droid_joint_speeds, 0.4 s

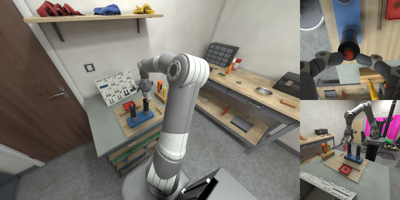R joints 63 26 47 98 -42 77 -20, 535 -239 1097, 0 0 -100, 98 -21 0, 23, tips 0 -25 158, 30 118 162, 0 22 160, -30 113 166. Torso joints 782. Camera 7 107 1658, 59 -44 -68, -60 -80 0

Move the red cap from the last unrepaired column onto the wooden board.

[0.01, -0.04, 0.01, -0.05, 0.01, 0.09, -0.07, 0.85, 0.000, 0.003, 0.000, 0.000, 0.010, -0.009, 0.000, 0.000, 0.000, 0.000, 0.013, -0.011, 0.000]
